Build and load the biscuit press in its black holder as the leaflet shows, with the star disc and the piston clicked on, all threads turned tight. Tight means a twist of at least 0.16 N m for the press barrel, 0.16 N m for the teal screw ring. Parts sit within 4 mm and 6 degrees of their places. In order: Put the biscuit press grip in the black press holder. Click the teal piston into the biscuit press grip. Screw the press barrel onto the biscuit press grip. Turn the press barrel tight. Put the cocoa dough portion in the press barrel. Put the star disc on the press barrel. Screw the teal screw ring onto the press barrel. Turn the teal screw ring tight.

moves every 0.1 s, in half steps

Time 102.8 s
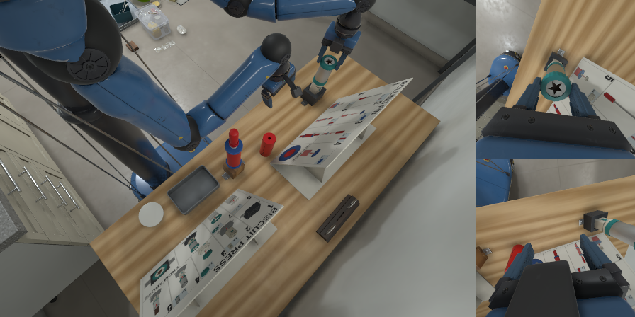C569 R540670376521597515569474568093e467646326 L582662403500600500583500444056e503611412

L498502502500570500500
L500502502500556500500
L500502502500548500500
L500502502500540500500
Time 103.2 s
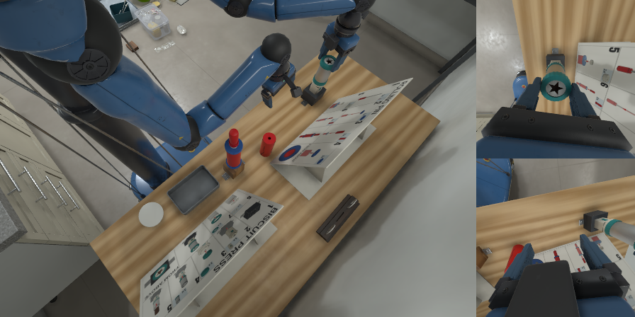C569 R540670376521597515569474568093e467646326 L582662404500600500550500413056e503611412

L500500500500532500500
L498500500500520500504
hold
hold
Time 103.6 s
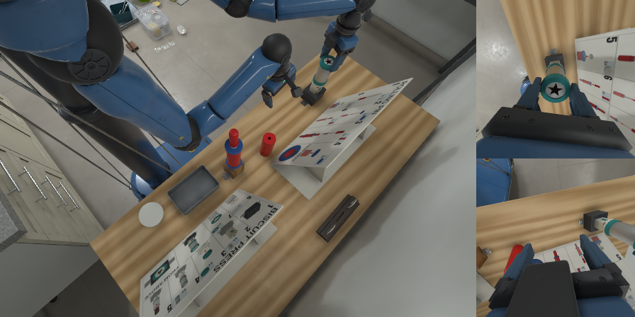C569 R540670376521597515569474568093e467646326 L583662404500600500538500408055e503611412

hold
hold
L498498500500500500500
hold
hold
hold
L498498500500500500500
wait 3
L498498500500500500514
hold
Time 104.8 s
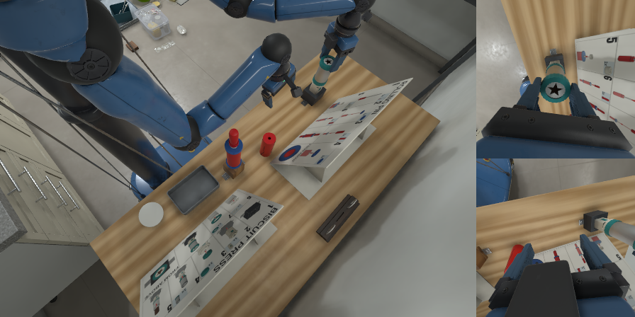C569 R540670376521597515569474568093e467646326 L582662403501600500539500408055e503611412

hold
hold
hold
hold
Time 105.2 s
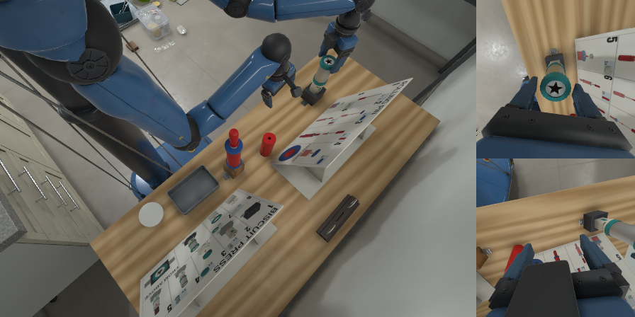C569 R540670376521597515569474568093e467646326 L582662403501600500539500408069e503611412

L502496500500502500500
L500478502500506498500
L496460502499504494500
L490454501498502484500
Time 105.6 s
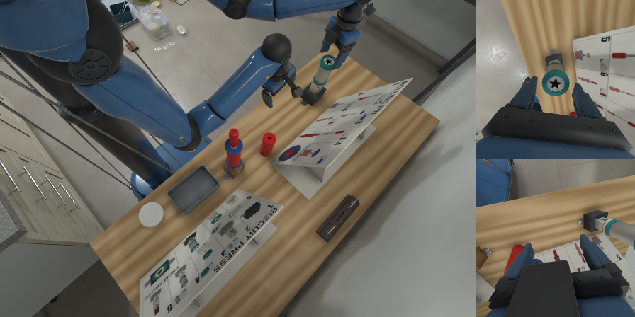C569 R540670376521597515569474568093e467646326 L582656404505600499536497407069e502613412

L482456502497500475525
L465462504498500470500
L453468505498500466500
L449474504496500463500
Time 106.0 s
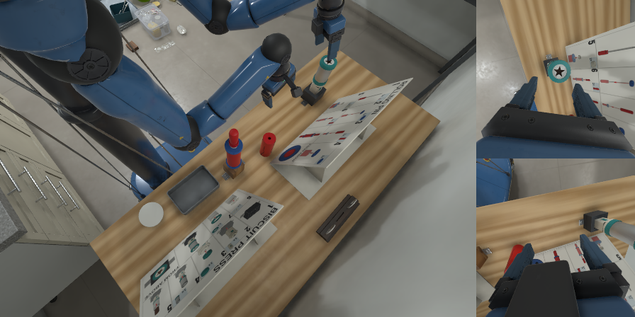C569 R540670376521597515569474568093e467646326 L574648404529596497534487407076e489627413

L451478504496500467500
L463486504497500477500
L484494502499500490500
hold
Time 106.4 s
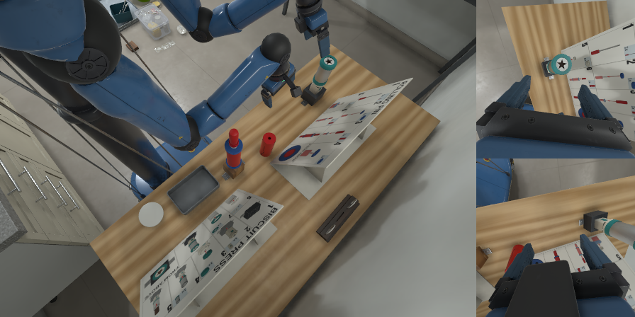C569 R539670376521597515569474568093e467646326 L567645405543590496532480407094e476636415

hold
hold
hold
hold
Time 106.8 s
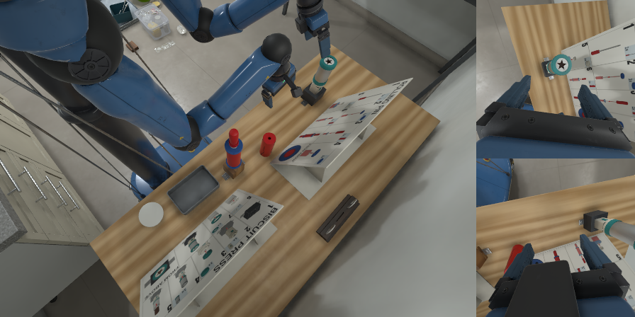C569 R540670376521597515569474568093e467646326 L568645405542591496532481407094e476636415

hold
L500500500
hold
hold
hold
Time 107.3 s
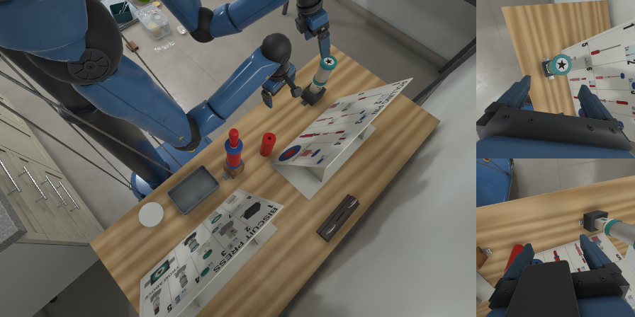C569 R540670376521597515569474568093e467646326 L568645405542591496532481407094e476636415

hold
hold
hold
hold
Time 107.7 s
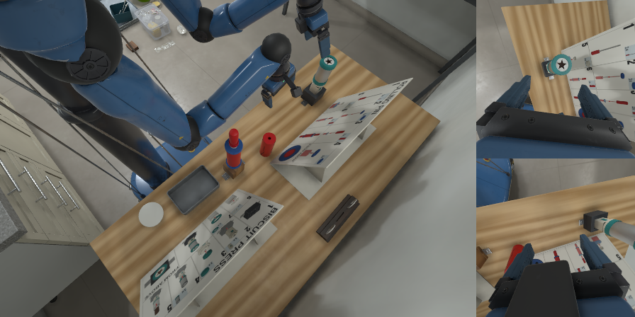C569 R540670376521597515569474568093e467646326 L568645405542591496532481407094e476636415

hold
hold
hold
hold
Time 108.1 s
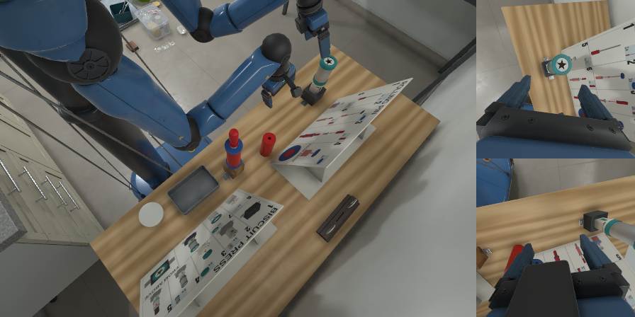C569 R540670376521597515569474568093e467646326 L568645405542591496532481407094e476636415

done
